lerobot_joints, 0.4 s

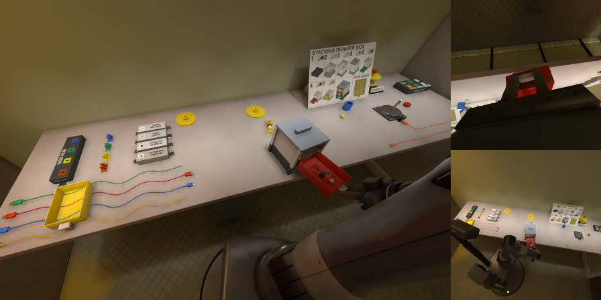R joints 63 19 110 40 64 -122, 314 -216 82, 46 36 -81, -60 80 1, 31. Torso joints 392. Base. Camera 17 160 613, 64 6 -77, 9 -100 0
{"j1.pos": 63.1, "j2.pos": 19.5, "j3.pos": 110.2, "j4.pos": 39.8, "j5.pos": 64.5, "j6.pos": -122.2, "grip.pos": 28, "t1.pos": 392.0, "forward.pos": 0.0, "left.pos": 0.0, "turn_left.pos": 0.0}

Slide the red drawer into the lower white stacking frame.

{"j1.pos": 61.9, "j2.pos": 20.3, "j3.pos": 109.8, "j4.pos": 40.6, "j5.pos": 63.7, "j6.pos": -121.9, "grip.pos": 1, "t1.pos": 392.1, "forward.pos": 0.1, "left.pos": -0.1, "turn_left.pos": 0.0}
